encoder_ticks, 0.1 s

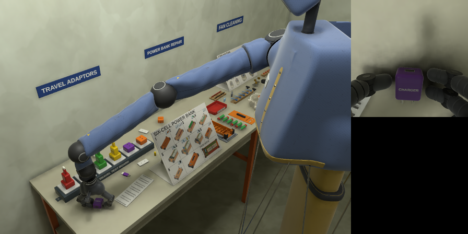R joints 73 -12 -103 28 -77 -6 135, 901 121 9, -1 -14 -99, 100 -4 0, 53, tips 0 -39 162, 15 37 163, -15 37 164. Torso joints 920. Base. Camera 441 1088 1134, 7 -84 -54, -100 -7 -1
2876,1909,878,2372,1175,1977,3589,53,0,-39,162,15,37,163,-15,37,164,920,0,0,2048

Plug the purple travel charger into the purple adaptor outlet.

2875,1905,876,2364,1174,1979,3584,43,0,-34,158,15,32,160,-15,32,160,920,0,0,2048
